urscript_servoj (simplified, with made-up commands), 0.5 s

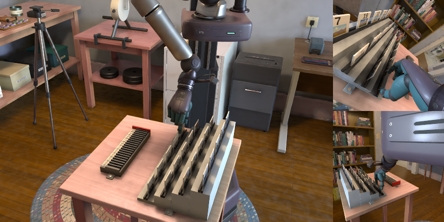R joints 57 82 31 124 9 -55 -49, 403 -101 63, 0 0 -100, 94 -33 0, 32, tips 15 14 124, 16 79 125, 6 43 75, -10 40 66, -21 39 59. Torso joints 877. Base. Camera 1408 -150 720, -86 -1 -51, -2 100 2
servoj([0.9951, 1.4340, 0.5456, 2.1562, 0.1612, -0.9672, -0.8528])
rq_move(170)
set_thumb([0.015, 0.014, 0.124])
set_index([0.016, 0.079, 0.125])
set_middle([0.006, 0.043, 0.075])
set_ring([-0.010, 0.040, 0.066])
set_little([-0.021, 0.039, 0.059])
set_torso([0.877])
set_base([0.000, 0.000, 0.0000])

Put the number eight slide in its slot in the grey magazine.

servoj([0.9937, 1.4443, 0.5412, 2.1501, 0.1540, -0.9713, -0.8499])
rq_move(220)
set_thumb([0.015, 0.023, 0.124])
set_index([0.015, 0.071, 0.124])
set_middle([0.006, 0.043, 0.072])
set_ring([-0.010, 0.040, 0.063])
set_little([-0.021, 0.039, 0.057])
